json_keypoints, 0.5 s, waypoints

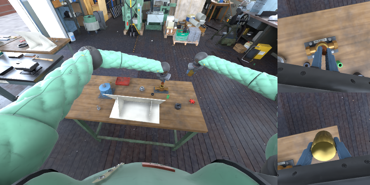R 901 -550 1026, 35 -13 -93, -16 -98 8, 53. L 835 -272 990, 32 -21 -93, -56 -83 -1, 11. Head -3 49. Camera 147 -13 1635, 65 -3 -76, -5 -100 0
{"right": {"points": [859.4, -534.2, 1137.3, 906.9, -514.5, 1023.0, 895.4, -586.0, 1029.0]}, "left": {"points": [796.6, -247.0, 1100.8, 826.0, -284.7, 989.7, 843.3, -259.1, 989.8]}, "head": [-0.046, 0.850]}

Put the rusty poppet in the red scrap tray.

{"right": {"points": [859.3, -533.9, 1138.6, 905.9, -519.6, 1024.7, 896.2, -580.4, 1029.8]}, "left": {"points": [823.0, -170.9, 1125.4, 859.4, -200.6, 1014.4, 868.5, -182.2, 1014.4]}}
